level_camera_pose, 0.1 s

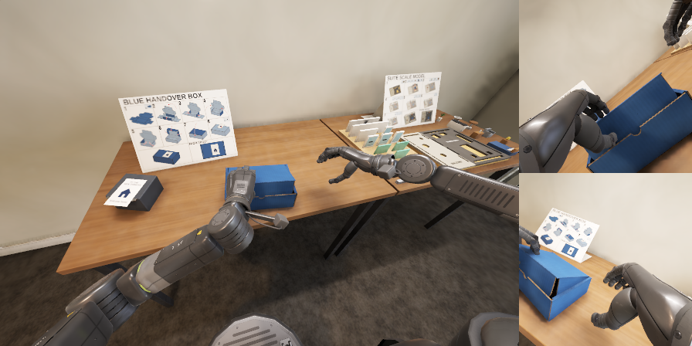R 232 388 423, -50 84 20, -37 -42 83, 62, tips 15 8 124, 21 85 125, 4 86 125, -13 86 122, -28 88 109. L -23 414 371, 4 80 60, -5 60 -80, 39, tips 15 -20 124, 21 -74 125, 4 -75 125, -12 -75 122, -27 -77 109. Base. Head -14 39. Camera 1331, 1 69 72, 100 -2 0
R558597356450584520463458583062t500500500i500500500m500500500r500500500l500500500 L494604343504580560495560420039t500500500i500500500m500500500r500500500l500500500 B500500500 E500500

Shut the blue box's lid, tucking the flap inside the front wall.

L494606341502591542493542410038t500501500i500502499l500499500
